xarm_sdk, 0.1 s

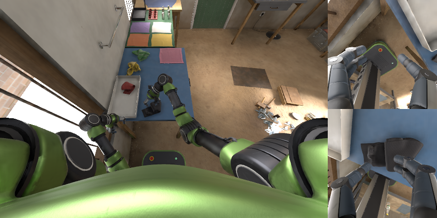R 507 95 845, -10 18 -98, 45 -87 -21, 47, tips 0 -32 146, 12 32 147, -12 32 147. L 329 312 842, 0 0 -100, 71 -71 0, 65, tips 0 42 146, 12 -41 147, -12 -41 147. Base. Head 0 63. Camera 96 1 1575, 45 0 -89, 0 -100 0
right.set_servo_cartesian([506.6, 95.3, 845.3, -168.0, 0.1, 27.2])
right.set_gripper_position(316)
right.move_thumb(0.0, -32.4, 145.5)
right.move_index(11.5, 31.5, 146.8)
right.move_middle(-11.5, 31.5, 146.7)
left.set_servo_cartesian([329.5, 312.4, 841.9, 179.9, 0.1, 45.1])
left.set_gripper_position(439)
left.move_thumb(0.0, 41.5, 145.8)
left.move_index(11.5, -40.8, 146.5)
left.move_middle(-11.5, -40.7, 146.9)
base.move(0.0, 0.0, 0.0)
head.move(0.0, 63.1)

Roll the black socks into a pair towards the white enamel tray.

right.set_servo_cartesian([507.6, 90.0, 845.6, -167.6, -0.1, 26.2])
right.set_gripper_position(325)
right.move_thumb(0.0, -33.4, 145.5)
right.move_index(11.5, 31.8, 146.8)
right.move_middle(-11.5, 32.5, 146.7)
left.set_servo_cartesian([329.5, 312.6, 841.8, 179.9, 0.1, 45.1])
left.set_gripper_position(443)
left.move_thumb(0.0, 41.8, 145.9)
left.move_index(11.5, -41.2, 146.5)
left.move_middle(-11.5, -40.2, 146.9)
base.move(-0.1, 0.0, 0.0)
head.move(0.1, 63.0)
